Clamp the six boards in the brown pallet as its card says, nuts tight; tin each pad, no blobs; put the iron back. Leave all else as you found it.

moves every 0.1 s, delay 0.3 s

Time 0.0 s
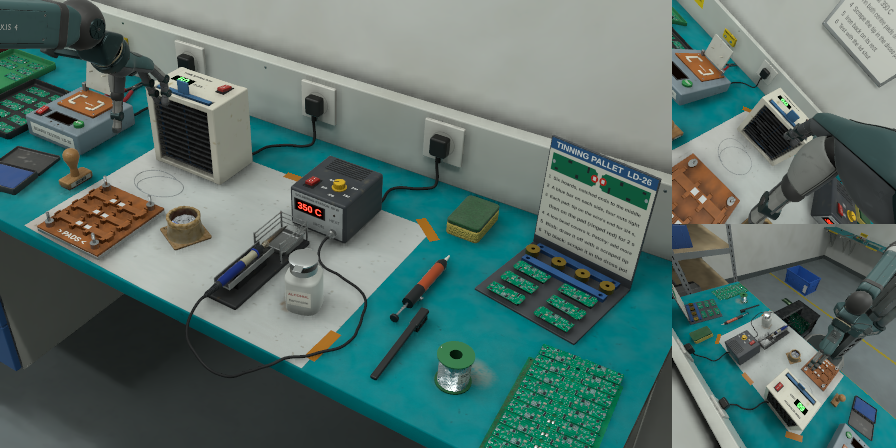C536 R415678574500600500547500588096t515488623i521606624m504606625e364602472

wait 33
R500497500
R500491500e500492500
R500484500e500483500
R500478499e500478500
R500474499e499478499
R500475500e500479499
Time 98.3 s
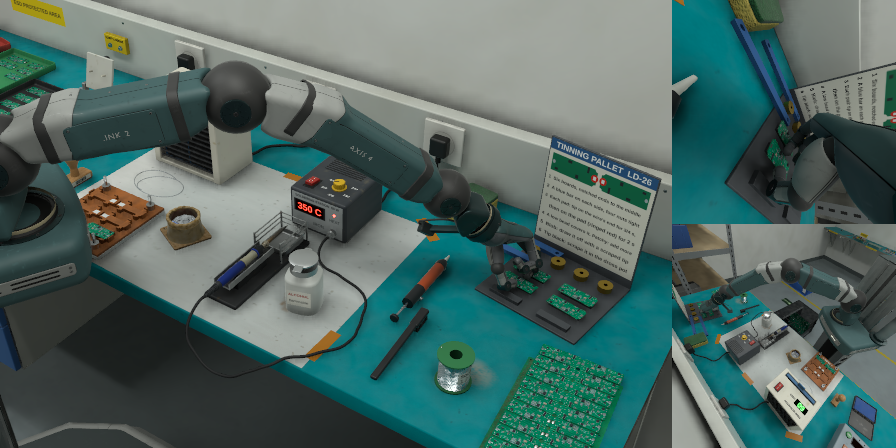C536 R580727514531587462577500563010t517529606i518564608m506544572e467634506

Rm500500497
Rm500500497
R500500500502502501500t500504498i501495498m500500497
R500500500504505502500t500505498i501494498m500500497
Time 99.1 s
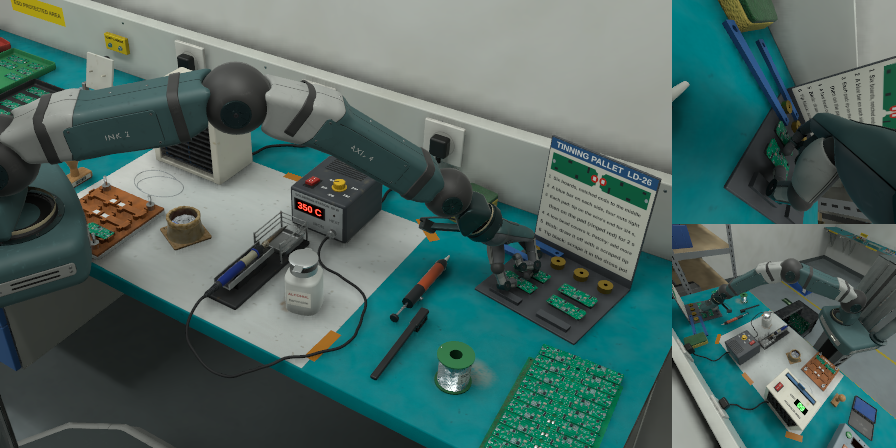C536 R579727515526590465581499559010t517529606i518564608m506544565e467635506

R500501499507508504500
R500501499507508504500
R500501499507508503500
R500501499507508503500
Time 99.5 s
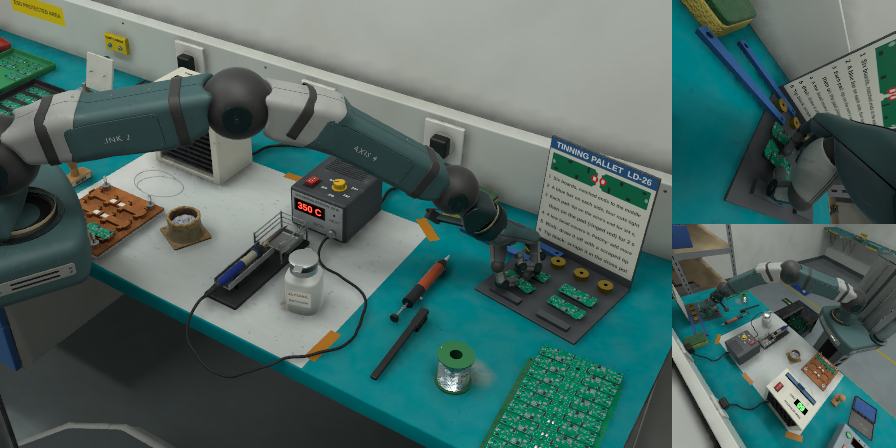C536 R579727515517594472588499548010t517529607i518564608m506545563e468637505

R500501499506508504500
R501501499505507503500i500496499
R501500499503504502500t501501500i499500500m500500502
Rt500496501i499505501m500499506
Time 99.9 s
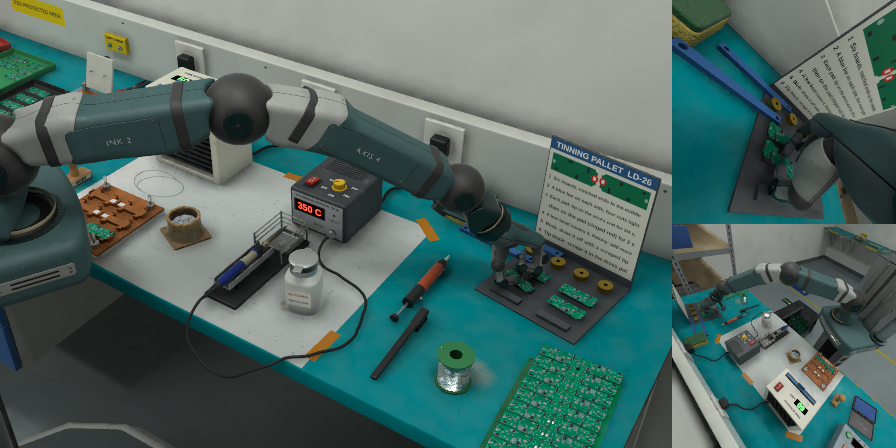C536 R579727515509597479593500537004t517533605i519559606m506545562e468639505

R500500500t500493502i499509502m500498508
Rt500492502i499509502m500500506
Rt500495501i499507501m500500506
Rm500500505
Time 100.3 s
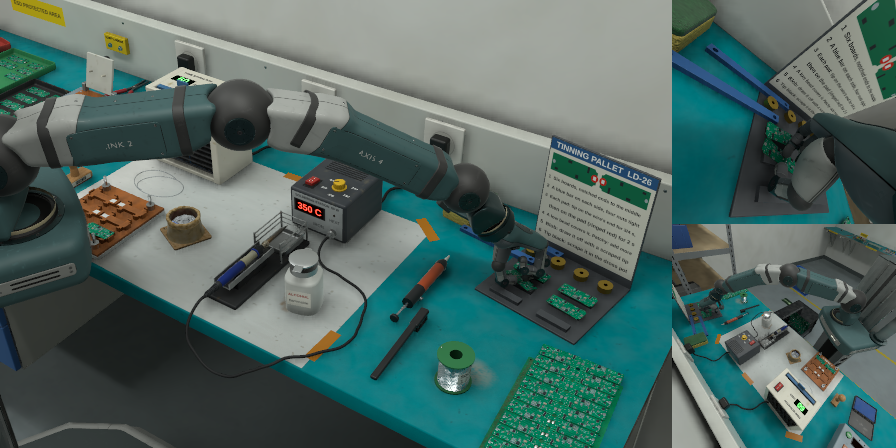C536 R579727515506598482594500533007t518531606i518562607m506544568e468641504

Ri500501500
hold
R500500500i500499500
R500502500t500503500i500498500
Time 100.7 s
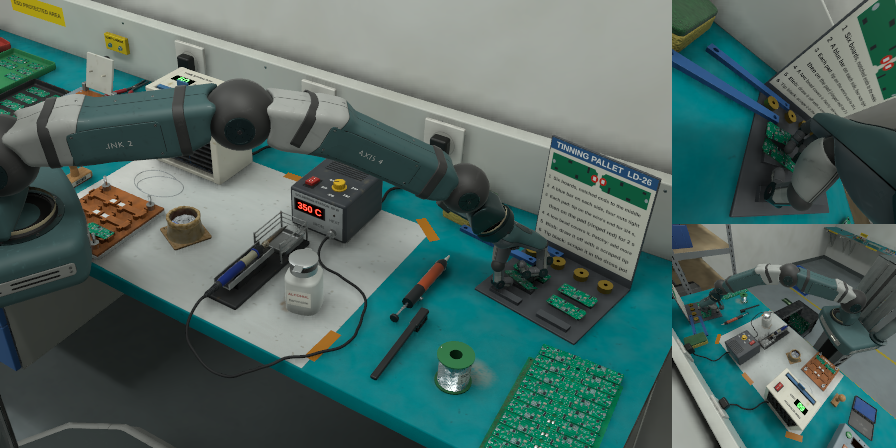C536 R579727515506598482594500533015t518526607i517569608m506543574e468640504

Rt500505500i500495500
hold
Ri500501500
Ri500502500
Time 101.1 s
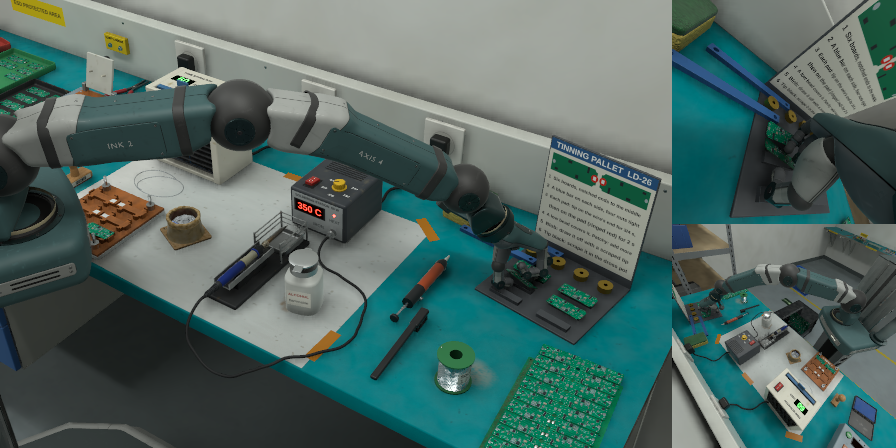C536 R579728515506598482594500533012t518528607i517567608m506543575e468641504

Rt500501500
Rt500497500i500499500
Rt500499499i500496499m500500498
Rt500500499m500500497
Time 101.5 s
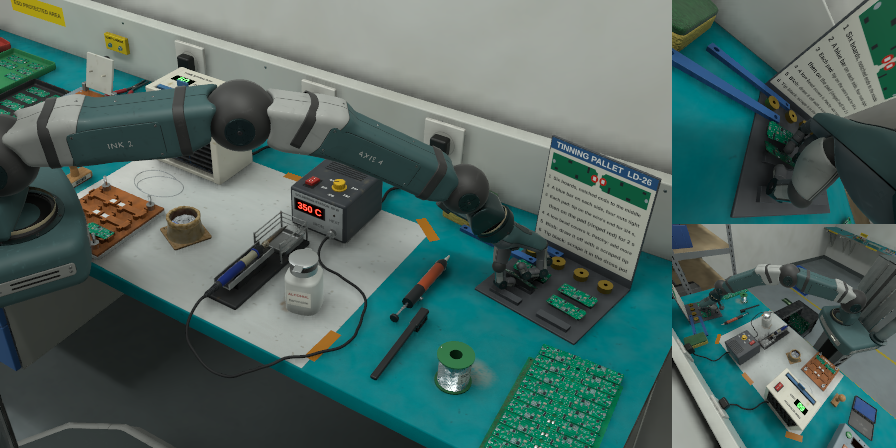C536 R579728515506598482594500533009t518531607i517568607m506543575e468641504

Rt500502499i501496499m500500497
Rt500503499i500496499m500500497
Rt500503499m500500497
Rt500503499i500497499m500500497
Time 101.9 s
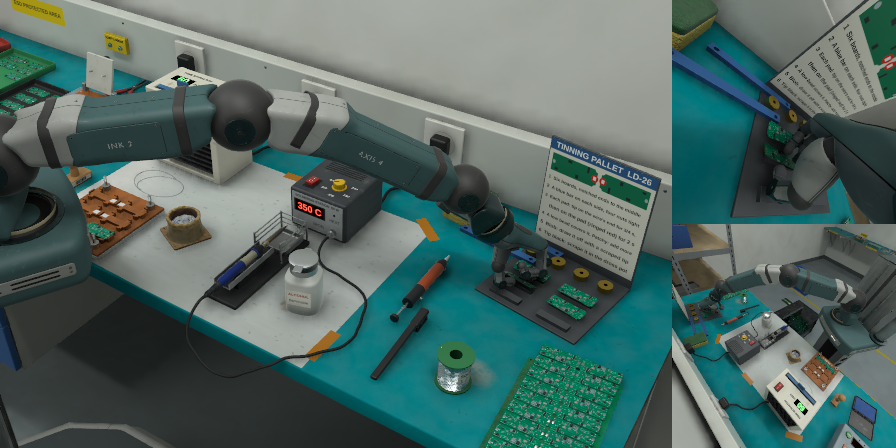C536 R579728515506598482594500533008t518530606i518564607m506543572e468641504

Rt500503499i500497500m500500497
Rt500503499m500500497
Rm500500497
Rt501504499i500498500m500500497
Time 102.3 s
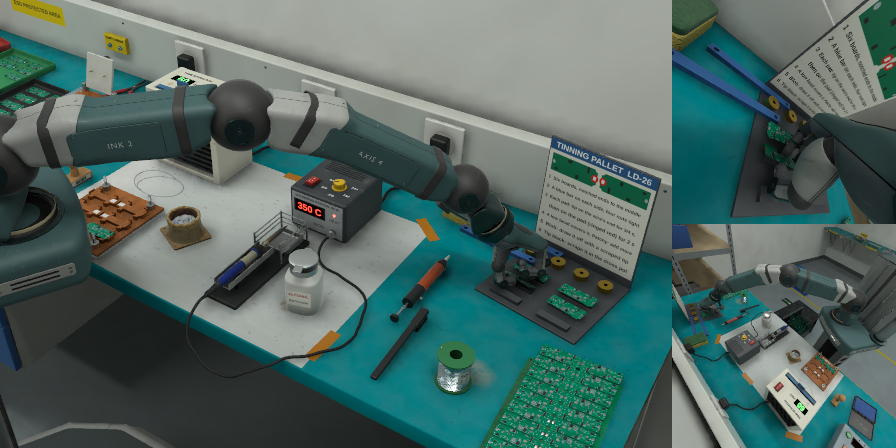C536 R579728515506598482594500533005t517532606i518561606m507543568e468641504

Rm500500497
Rt501505498i500497500m500501498
R500499500
R500492500m500501499
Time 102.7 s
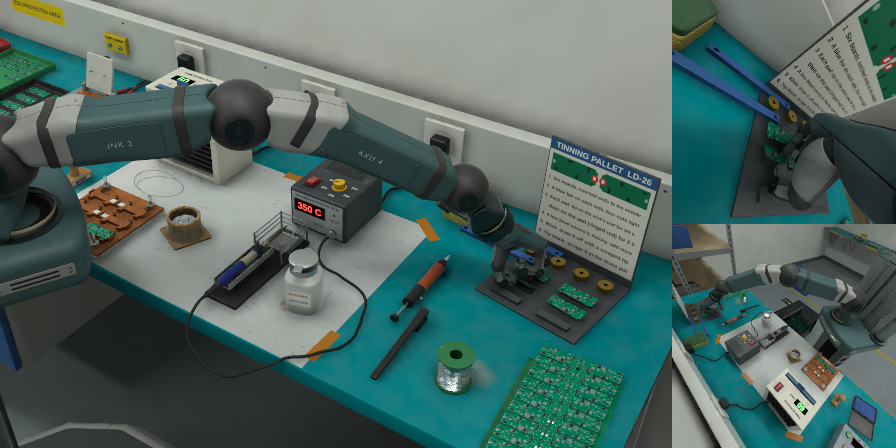C536 R579727515506598482594500533004t517533606i518560606m507543565e468641504

R500482500t501504499m500501499
R500470499m500501500
R500460499t500501500i500499500
R500453500t500498502i500501502m500499503
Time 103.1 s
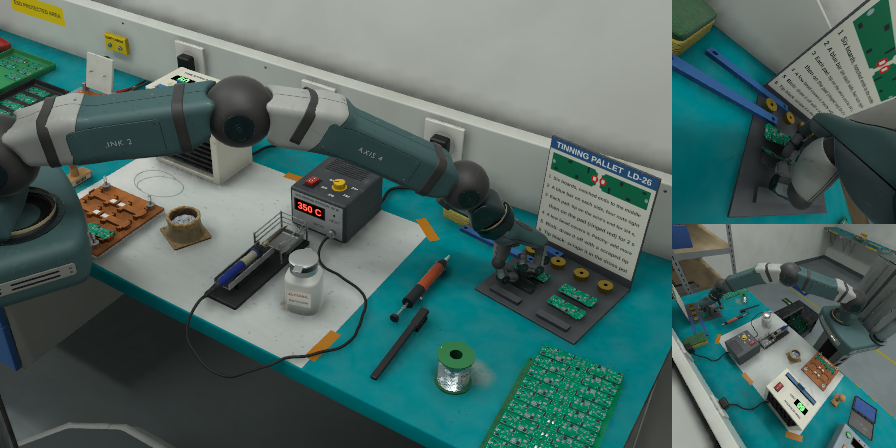C536 R579724515506598482594500533000t518537604i519558606m507545563e468638504

R500463500t499502501i500497502m500498511
R500483500t499503501
Ri500495500
Rt500504500i500495500
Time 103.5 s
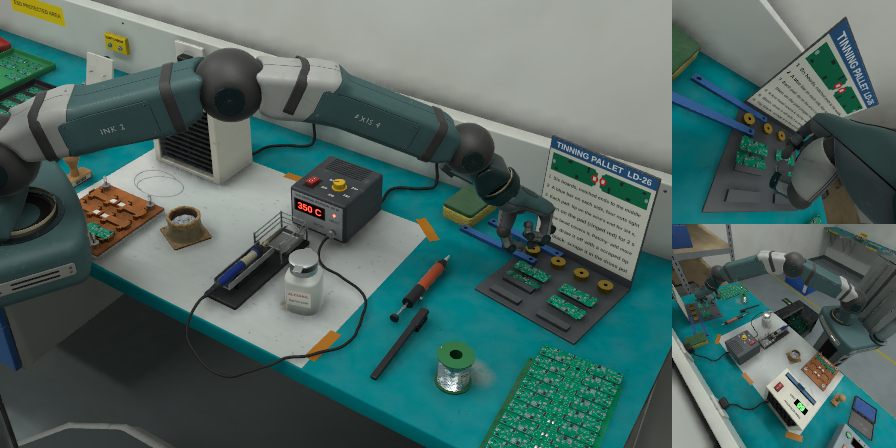C536 R579706515506598482594500533000t518536606i519558608m507544567e465627504

hold
Rt500503500i500497500
R500500500t501501499i501498498m500501500
Rt501502499i501497498m500500498
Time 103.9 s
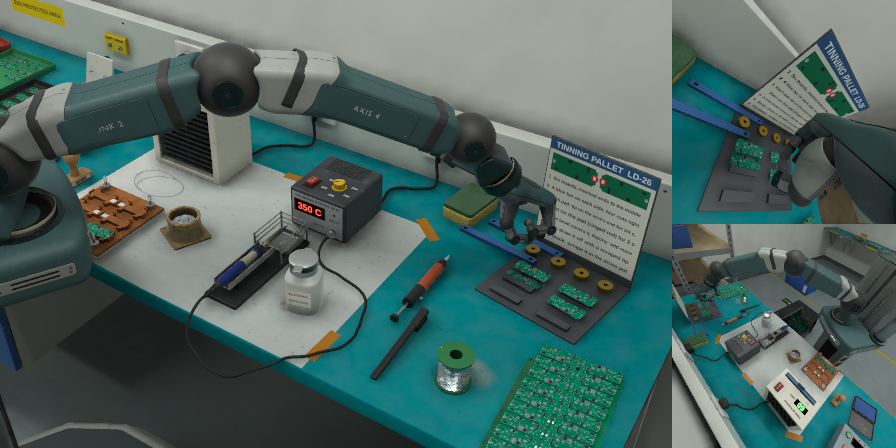C536 R579706515506598482594500533000t517540606i519553609m507543574e465627504

Rm500500497
Rt500502499m500500497
Rm500500497
Rm500500497
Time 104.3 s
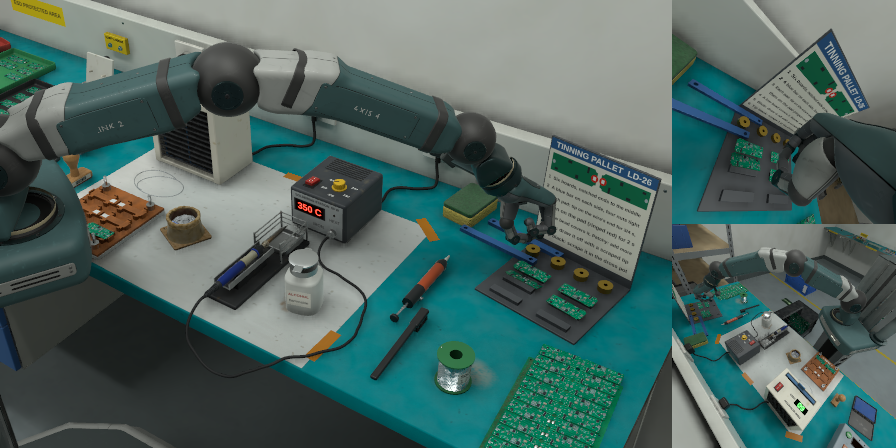C536 R579706515506598482594500533000t518541606i520552608m507543572e465627504

hold
hold
hold
Rt500501499m500501500
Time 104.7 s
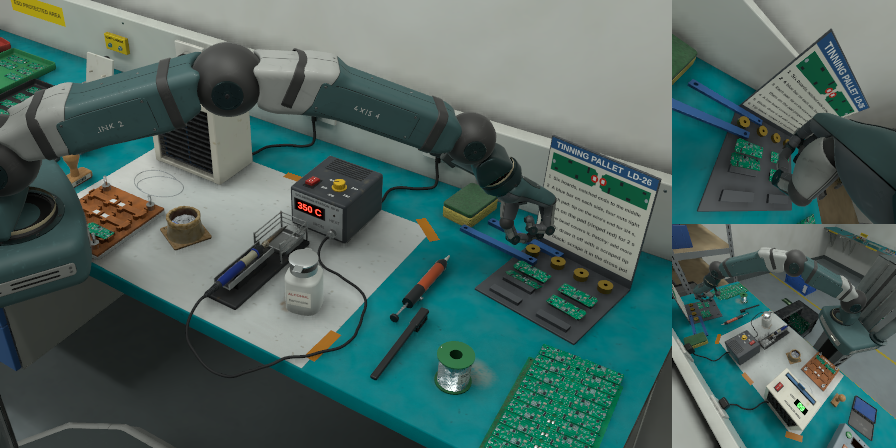C536 R579706515506598482594500533000t518541606i520552608m507543569e465627504

hold
hold
hold
hold
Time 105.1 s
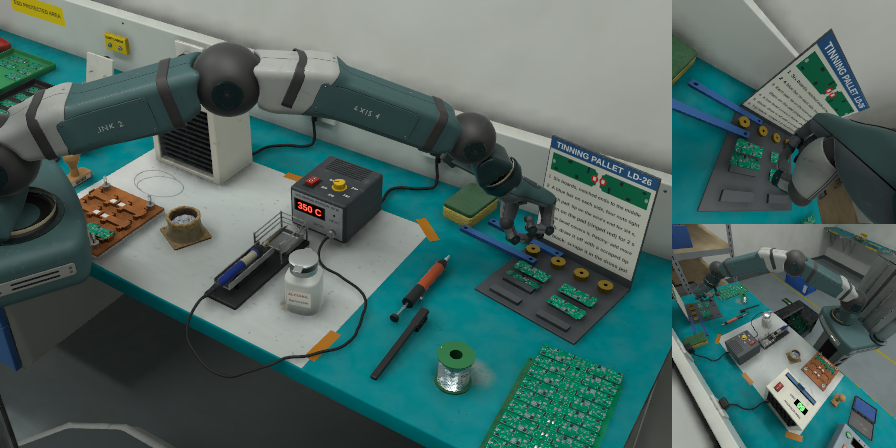C536 R579706515506598482594500533000t517540606i520552608m507544568e465627504

hold
hold
hold
hold
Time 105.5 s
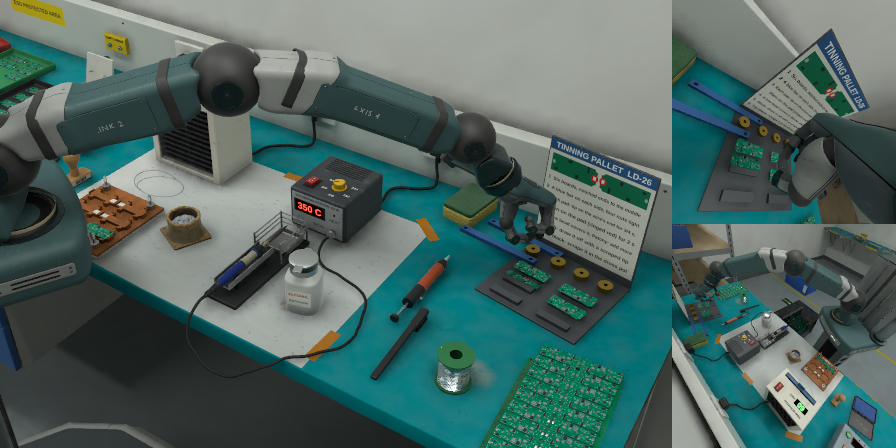C536 R579706515506598482594500533000t517540606i520552608m507544568e465627504

hold
R498502497502503500500i500499499
R496505494504507501500
R494507490506510501500
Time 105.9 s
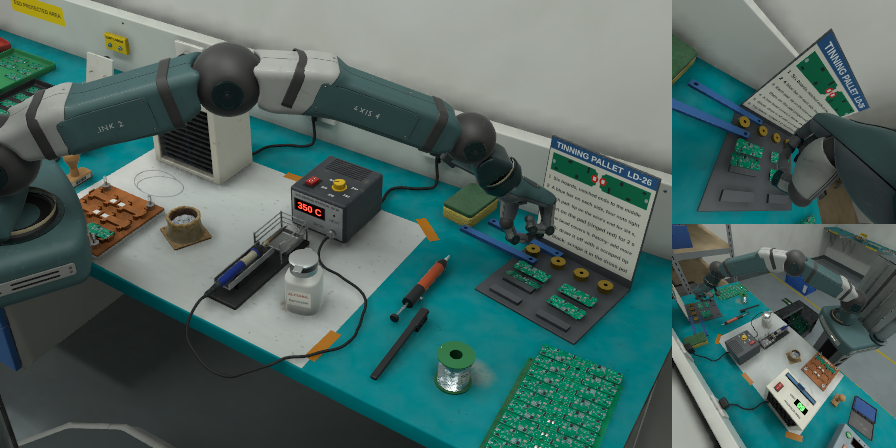C536 R579706515506598482594500533000t517540606i520552608m507544568e465627504

R492509488508512501500
R491509487508513501500
R491509487508513502500
R493507490507510502500
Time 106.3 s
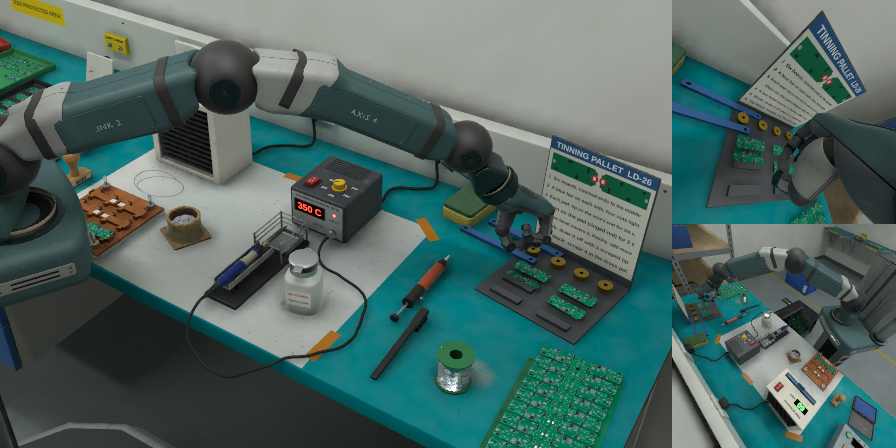C536 R576709512503599490598499520000t517540606i519552608m507544568e465624502

R496505493504507501500
R498502496502504500500
hold
hold
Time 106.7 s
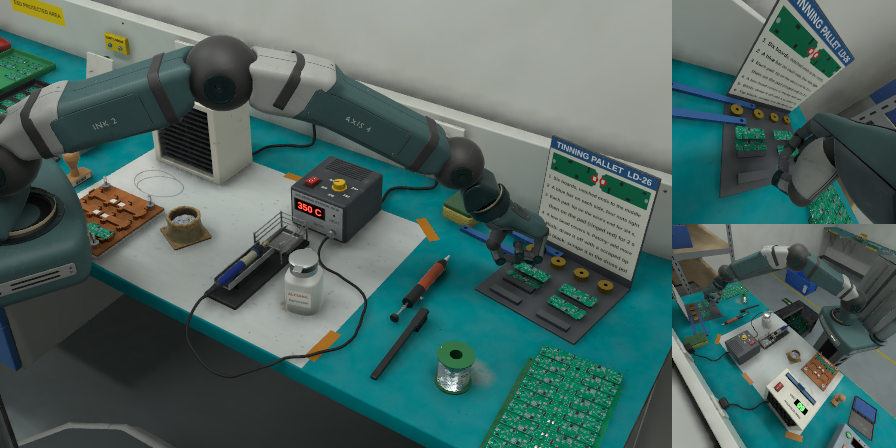C536 R573712508500600499600500504000t517540606i519552608m507544568e464623500

hold
Rt501502499i500499500
Rt514507501i498514508m500496507
Rt534521497i497544513m498512541
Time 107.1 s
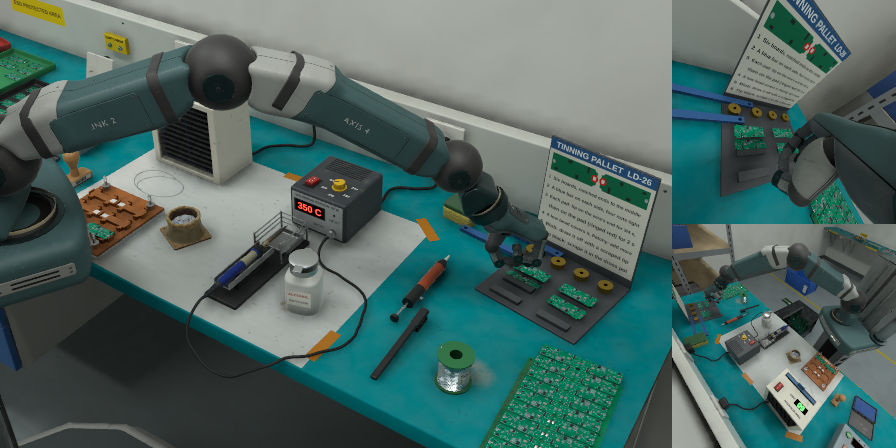C536 R573712507500600500600500503000t517540606i519552608m507544568e464622500

Rt542535487i502575500m495559556
Rt533545475i507571486m498606529
Rt510546468i508549477m500594500
Rt497533475i507521484
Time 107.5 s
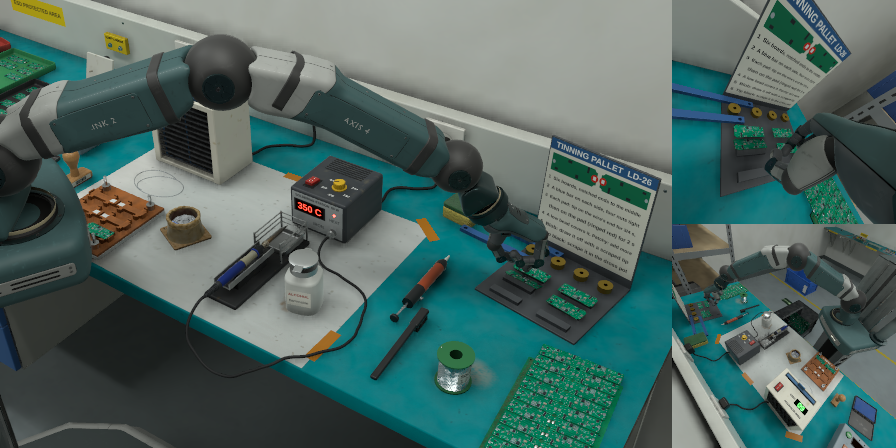C536 R573712507500600500600500503002t548557605i516593622m505553608e464622500

Rt493517485i504504496m501514489
Rt494504499i503494506m500493505
Rt494492511i502484513m500440517
Rt488483518i503480515m501399489
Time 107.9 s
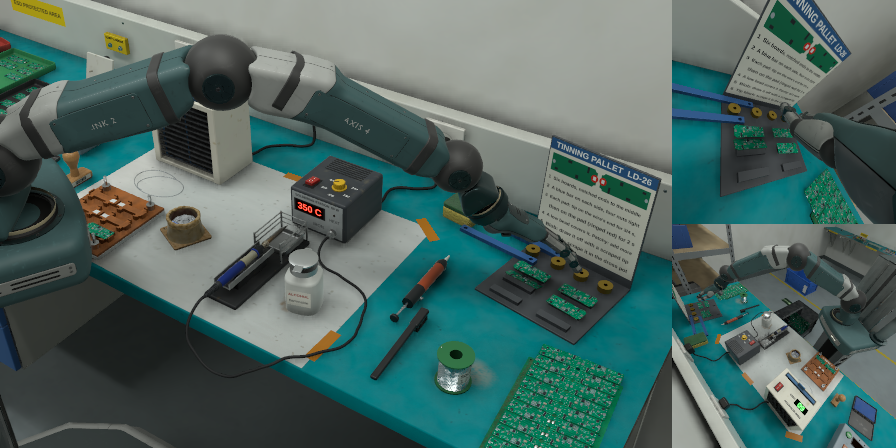C536 R573712507500600500600500503027t560602573i526641600m504646609e464622500

Rt480477520i502478514m501408448
Rt480482514i501484509m502450442
Rt485493504i500489505
Rt493497499
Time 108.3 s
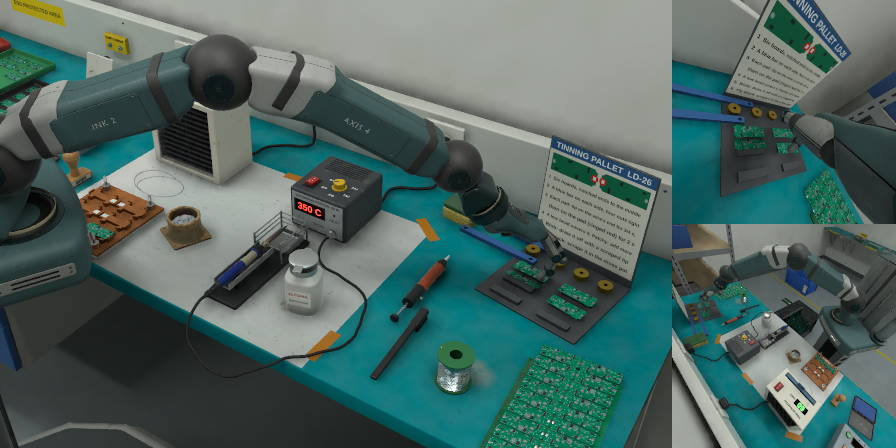C536 R573712507500600500600500503000t547588590i529621616m505549603e464622500

Rt498498499i500498501m500501495
Rt500498500m500501496
hold
R500501500
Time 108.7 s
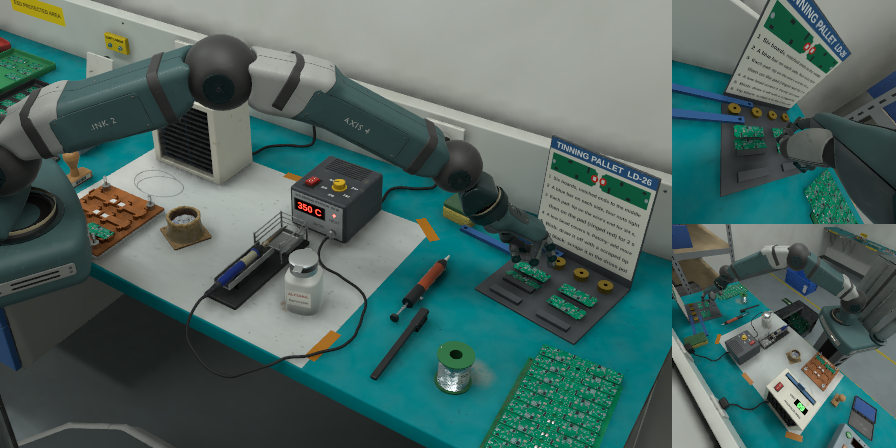C536 R573712507500600500600500503000t533579594i529610621m506539567e464622500

R500509500
R500519500
R500524499
R500523499
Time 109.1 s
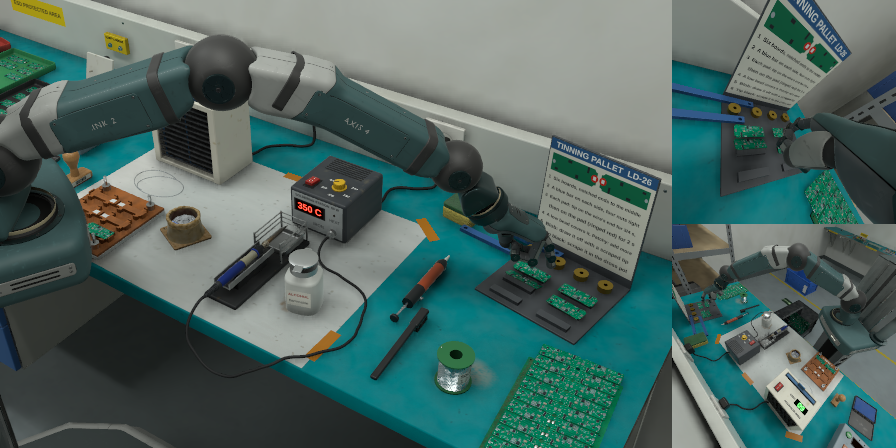C536 R573713507500600500600500503000t533578595i529610621m506540564e464623500

R500518500
R499514501
R496509503500499500500
R492504507
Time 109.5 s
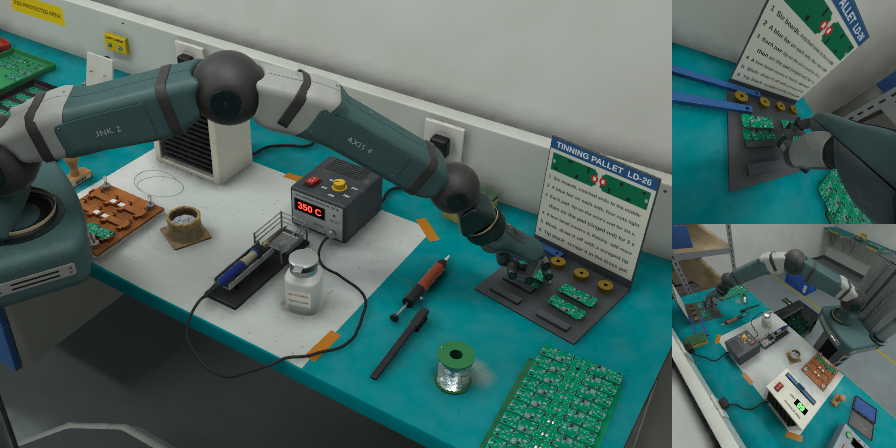C536 R573723507500600500600500503000t533578595i529610621m506540564e466629500

R489500510500498500500
R489500510
R489500510500498500500
R489500511
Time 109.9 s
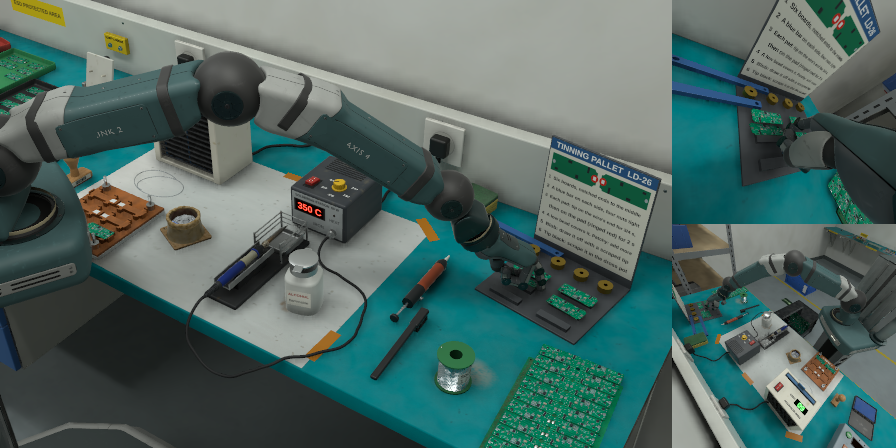C536 R570725510500600500600500505000t533578595i529610621m506540564e466627501

R488500511500498500500
R489500510
R489500510500498500500
R489499510
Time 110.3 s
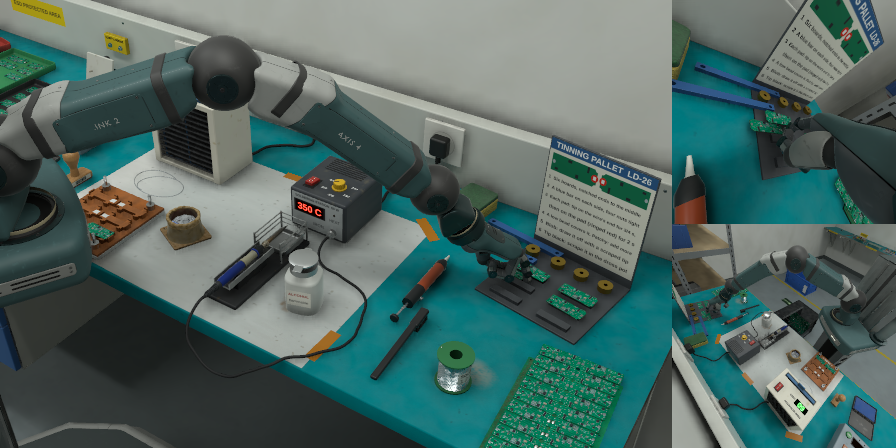C536 R565725514500600500600500508000t533578595i529610621m506540564e464623503

R492493507
R496485504
R499480501
R501479500
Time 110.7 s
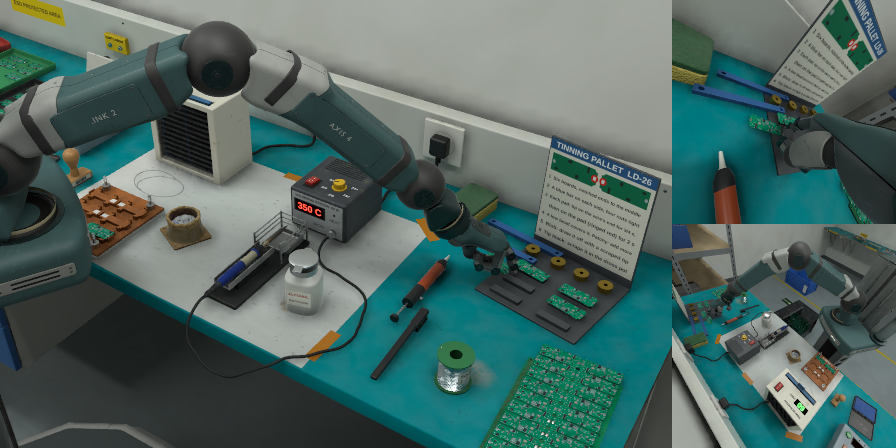C536 R561724518501600500600499509000t533578595i529610621m506540564e462618505

R501486499
hold
R500499500
hold
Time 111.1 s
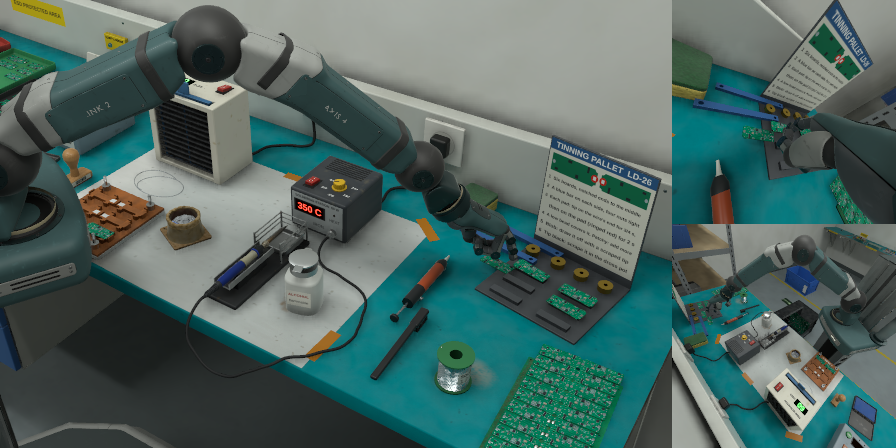C536 R561716518500600500600500509000t533578595i529610621m506540564e460614504

hold
R499505510500498500500
R499511520500496500500
R499514524500496500500
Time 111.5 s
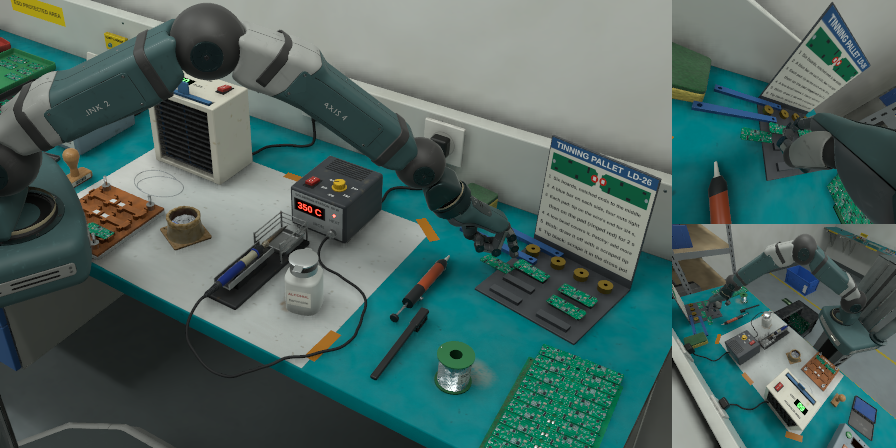C536 R561716518500600500600500509000t533578595i529610621m506540564e460613504

R498514522500497500500
R499513513500498500500
R499512506
R498511501
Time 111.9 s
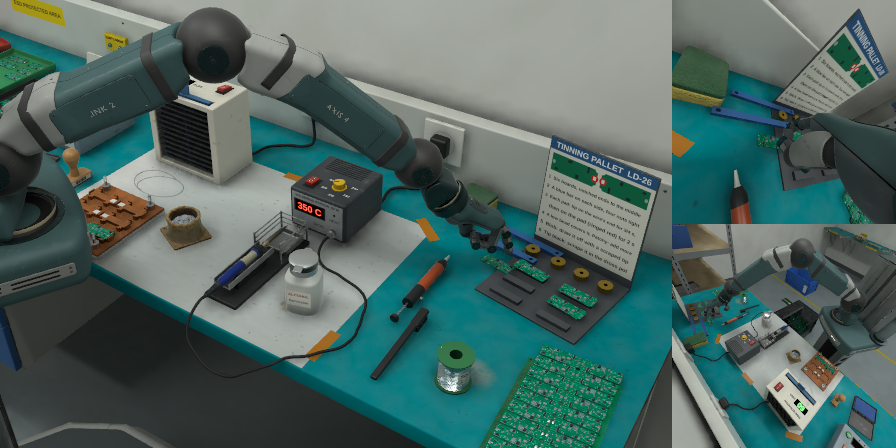C536 R560722527500600500599500515000t533578595i529610621m506540564e461617508

R496509498
R493505495
R491501493500501500500
R489501492
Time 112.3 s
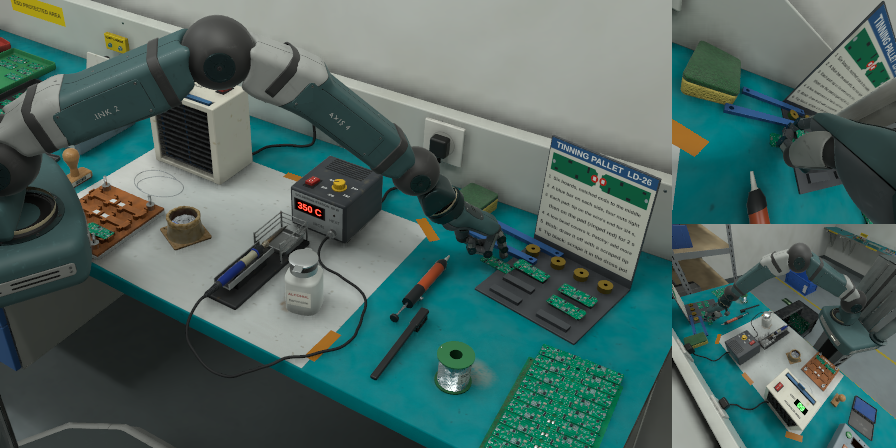C536 R559726528500600500599500515000t533578595i529610621m506540564e462620509

R490500492
R495493495i499498501
R500488498499499500500i500499500
R504488498496494499500
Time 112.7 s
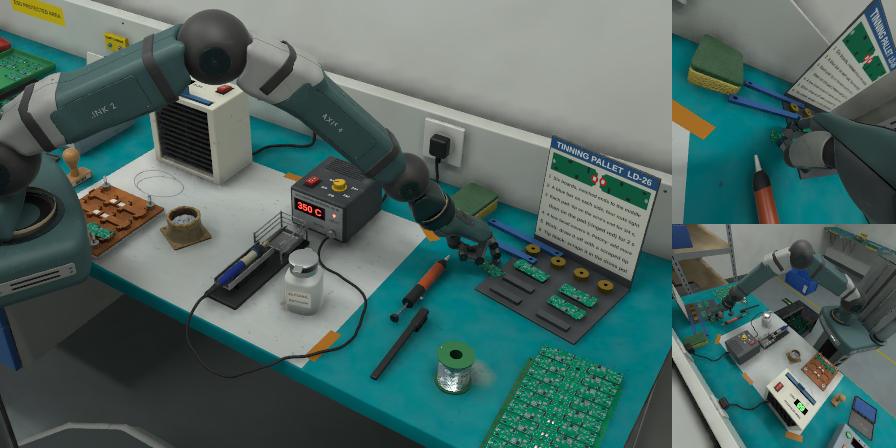C536 R555727525500600500599500514000t533578595i529610621m506540564e461616508

R507490497492490498500
R508492497491488497500i500501500
R509491497490487497500
R509491497489486497500
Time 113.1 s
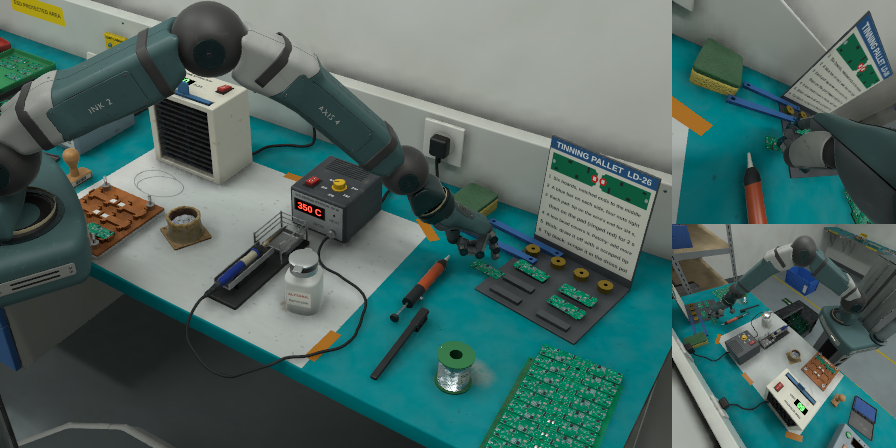C536 R556722523502600493597499522000t533578595i529609621m506540564e460614507

R509492497490487497500
R507494497492491497500
R504496498495494498500
R502497499497497499500
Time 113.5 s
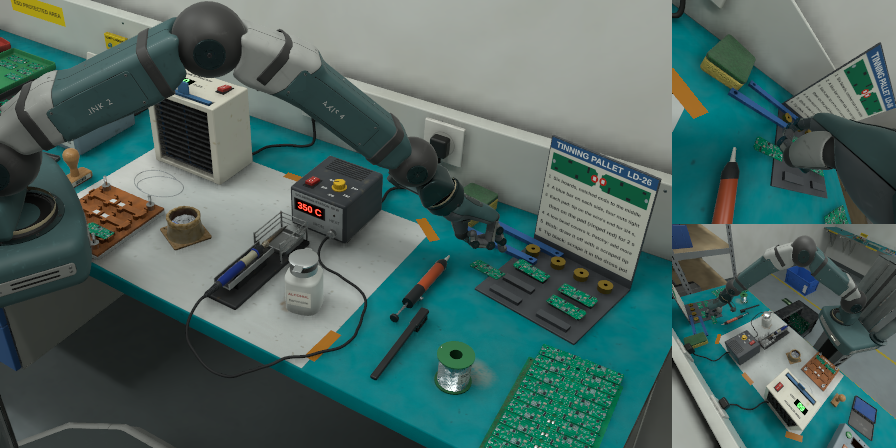C536 R560718522510597479591500542000t533578595i529610621m506540564e460614507

hold
R500500500500500500500
hold
hold
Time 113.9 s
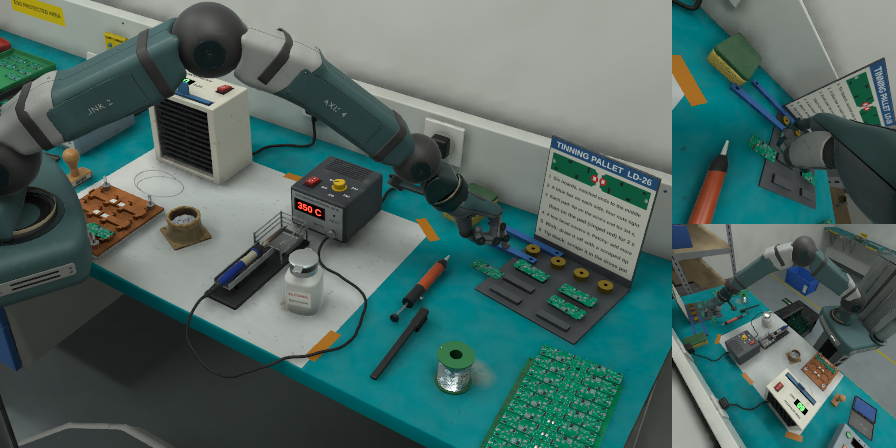C536 R562717521513596475588500547000t533578595i529610621m506540564e460614507

Rt500497504i499499500
Rt498482517i495499501m500501502
Rt492448531i490497502m500501505
Rt486425526i491494503m500502507
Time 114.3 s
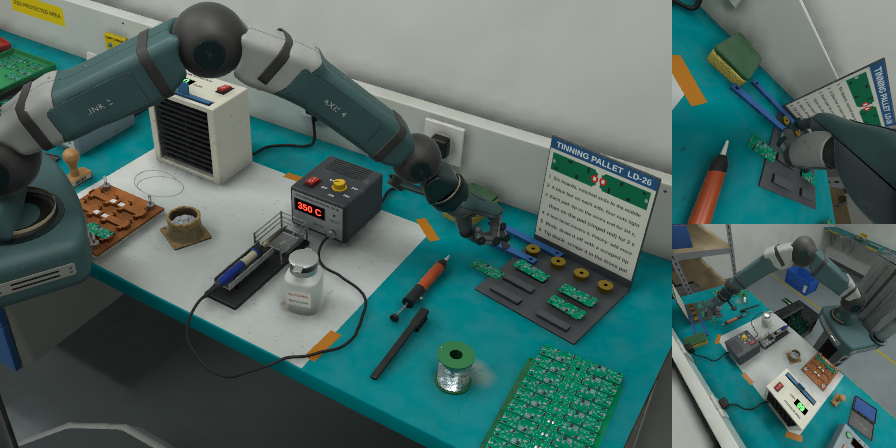C536 R562717521513596475588500547000t533578595i529610622m506540564e460614507

Rt488435514i493496502m500503508
Rt489457501i495498501m500502505
Rt493477497m500502503
Rt496487497
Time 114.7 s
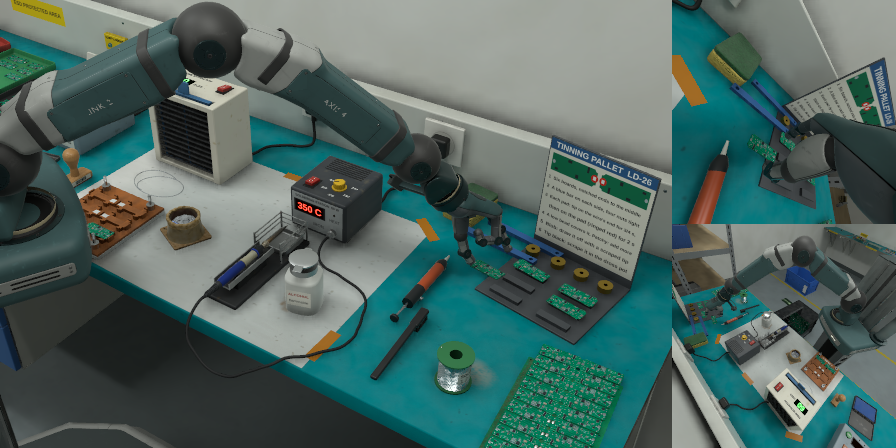C536 R562717521513596475588500547046t522512627i519605624m506542571e460614507

Rt498493498
Rt499502500i499497501
R503502502499499500500t500512501i500487501
R506506506499497499500t500512501i500487501
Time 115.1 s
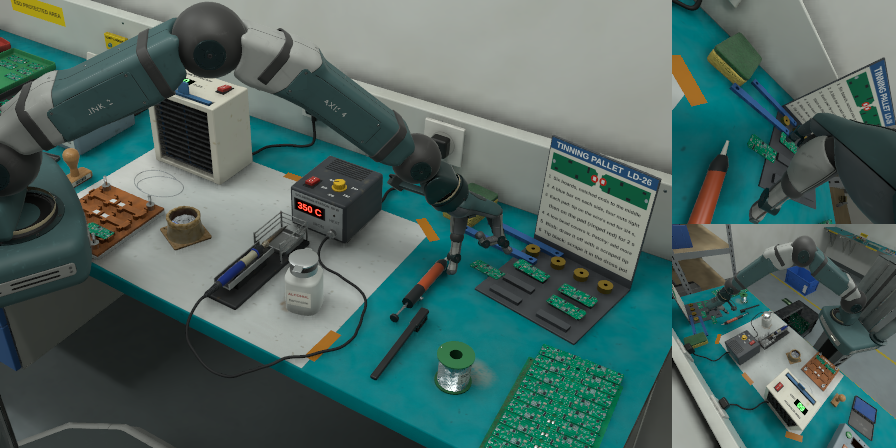C536 R562717521513596475588500547070t516489624i516604624m506544574e460614507

R508508508498497499500t500511498i500489497
R509508508498497499500t500509493i500491489
R509508508498497499500t500512485i501489482
R508507507499497499500t500511484i501490485
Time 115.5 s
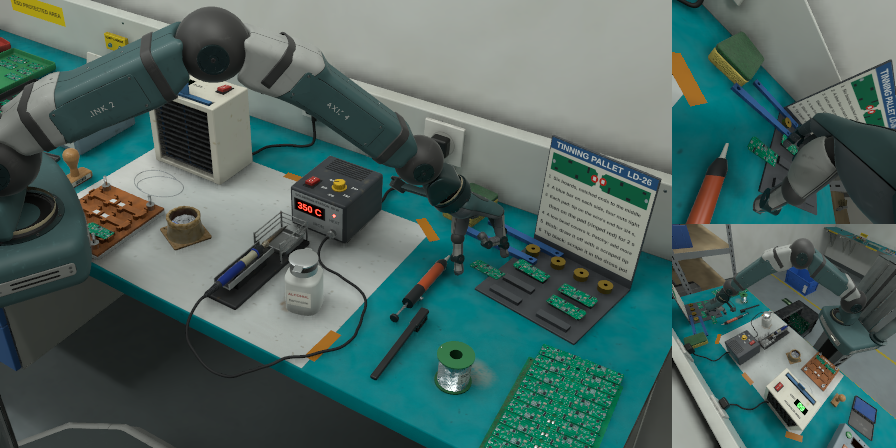C536 R564719523514596474587500550050t516502624i515590625m506544574e461618508

R505505505499498499500t501511488i501490492
R502502502t501512494i501490498
Rt501510498i500495500
Rt500504500i500495500
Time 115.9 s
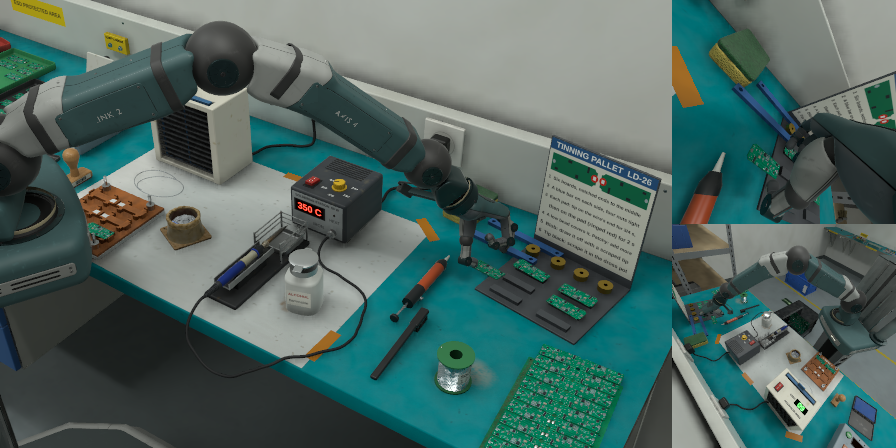C536 R567722526516595473585501553029t516516608i516576608m506544574e463623510

R500500500i500497500
Rt500499500
Rt500502500
Rt500500499i500498499
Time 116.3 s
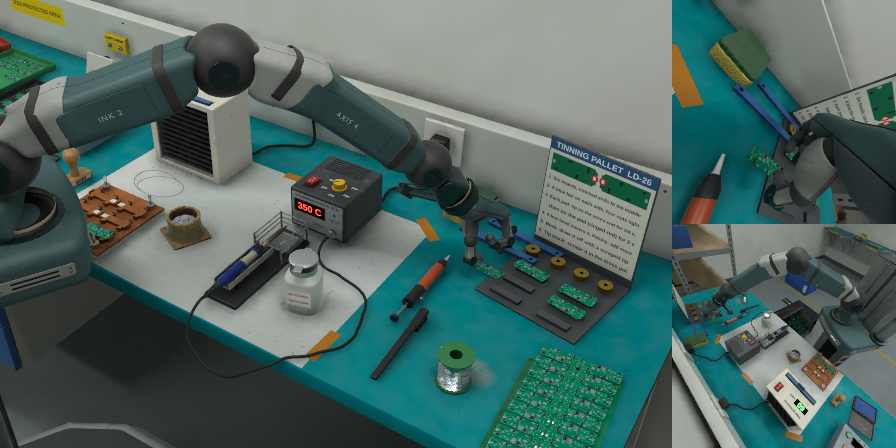C536 R567722526517595473585500553017t517524607i517569608m506544574e463623510

Rt500503499i500496499m500500497
Rt500500499i500499500m501500500
Rt500503499i500498499m500500499
Rt501501500i500502500m500500502
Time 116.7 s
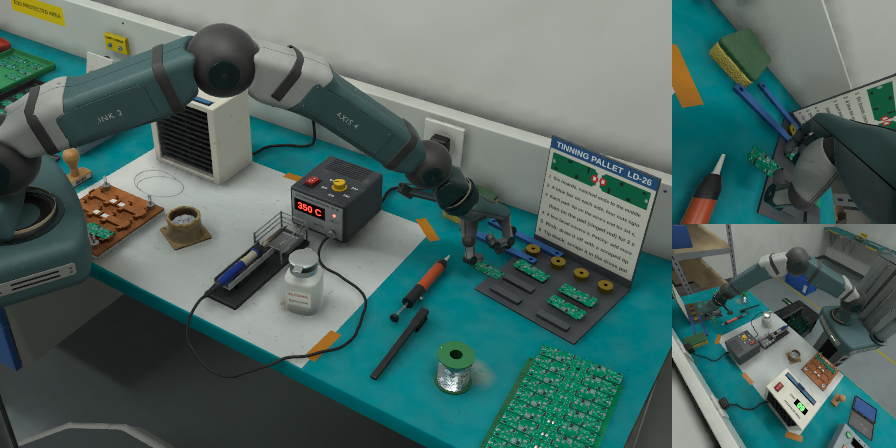C536 R567722526517595473585500553016t517525606i517566607m506544573e463623510

hold
R500504500
R500513500
R500517500
